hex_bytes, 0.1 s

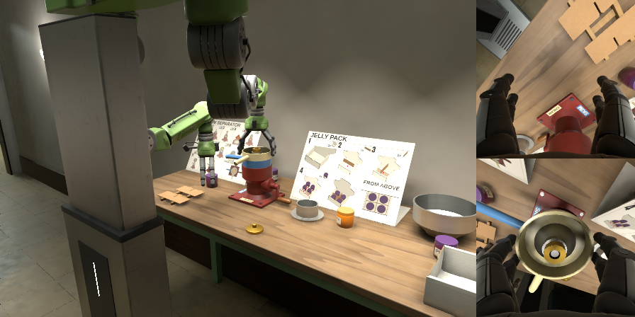R 66 358 1357, 0 100 0, 97 0 -25, 120, tips 18 -69 147, 18 68 146, -18 67 147, -18 -70 147. L -134 439 1293, 0 100 0, -8 0 100, 126, tips 18 74 147, 18 -74 147, -18 -74 147, -18 74 147. Base. Camera 1344, -1 27 96, 100 3 0

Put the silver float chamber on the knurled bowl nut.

79B85F744800800800000800800800800800800800800800800800800800800800800800800000800800800800800800800800800800800800800800800
